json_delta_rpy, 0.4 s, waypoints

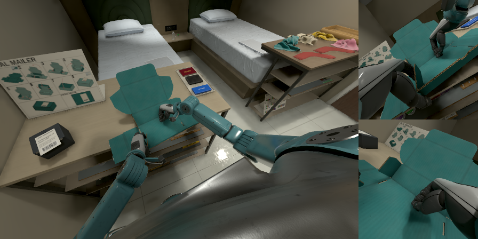R 534 -131 16, 3 35 -93, 96 24 12, 0, tips 14 48 122, 21 51 126, 4 45 120. L 419 -4 33, 26 -20 -94, -96 0 -27, 62, tips 15 -8 124, 21 -86 125, 4 -85 125. Base. Head -27 53. Camera 129 -33 562, 53 -27 -80, -45 -89 0

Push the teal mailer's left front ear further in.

{"right": {"position": {"x": -4.1, "y": 2.4, "z": -14.8}, "rotation": {"roll": 0.2, "pitch": 1.2, "yaw": 0.2}, "thumb": {"thumb_x": 4.5, "thumb_y": 24.5, "thumb_z": -12.9}, "index": {"index_x": -2.4, "index_y": -20.7, "index_z": -10.5}, "middle": {"middle_x": 0.5, "middle_y": -3.2, "middle_z": 0.1}}, "left": {"position": {"x": -9.6, "y": -0.7, "z": -0.4}, "rotation": {"roll": 0.5, "pitch": -11.1, "yaw": 1.9}, "grip": 0.66, "thumb": {"thumb_x": 0.1, "thumb_y": 0.0, "thumb_z": 0.0}, "index": {"index_x": 0.6, "index_y": -0.2, "index_z": 0.3}, "middle": {"middle_x": 0.0, "middle_y": -0.4, "middle_z": 0.0}}}
